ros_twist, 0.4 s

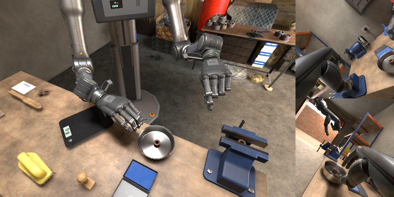R 736 -119 977, 47 42 -78, 61 49 63, 30, tips 18 32 148, 25 79 149, 5 80 149, -15 81 145, -33 83 130. L 810 138 1083, 57 -12 -81, -68 50 -55, 38, tips 18 -17 148, 18 -95 149, 7 -52 88, -11 -48 79, -25 -47 70. Camera 1081 -176 1463, -67 21 -71, 31 95 -1

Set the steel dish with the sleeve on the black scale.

right_twist: {linear: {x: 0.004, y: 0.004, z: -0.004}, angular: {x: -0.02, y: -0.01, z: 0.02}}
right_gripper: {position: 0.030}
right_thumb: {thumb_x: 0.000, thumb_y: 0.000, thumb_z: 0.000}
right_index: {index_x: 0.000, index_y: 0.000, index_z: 0.000}
right_middle: {middle_x: 0.000, middle_y: 0.000, middle_z: 0.000}
right_ring: {ring_x: 0.000, ring_y: 0.000, ring_z: 0.000}
right_little: {little_x: 0.000, little_y: 0.000, little_z: 0.000}
left_twist: {linear: {x: 0.000, y: 0.008, z: 0.002}, angular: {x: 0.02, y: -0.04, z: 0.01}}
left_gripper: {position: 0.038}
left_thumb: {thumb_x: 0.000, thumb_y: 0.000, thumb_z: 0.000}
left_index: {index_x: 0.000, index_y: 0.000, index_z: 0.000}
left_middle: {middle_x: 0.000, middle_y: 0.000, middle_z: 0.000}
left_ring: {ring_x: 0.000, ring_y: 0.000, ring_z: 0.000}
left_little: {little_x: 0.000, little_y: 0.000, little_z: 0.000}
